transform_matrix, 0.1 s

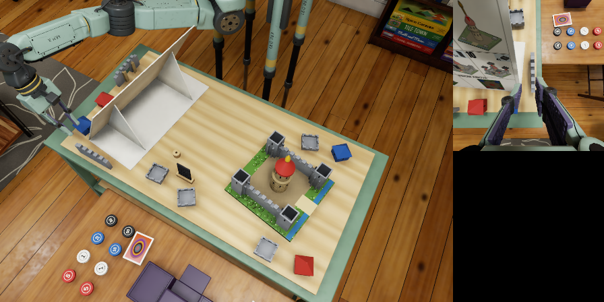R 856 -92 171, -5 32 -95, 99 11 -1, 25. Base. Camera 996 597 985, -38 -29 -88, -61 79 0
matrix: -0.103 0.994 -0.047 0.856 0.941 0.113 0.319 -0.092 0.323 -0.011 -0.946 0.171; gripper: 0.025
base: 0.000 0.000 0.000

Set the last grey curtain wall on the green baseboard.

matrix: -0.111 0.993 -0.039 0.869 0.934 0.118 0.338 -0.098 0.340 0.002 -0.940 0.130
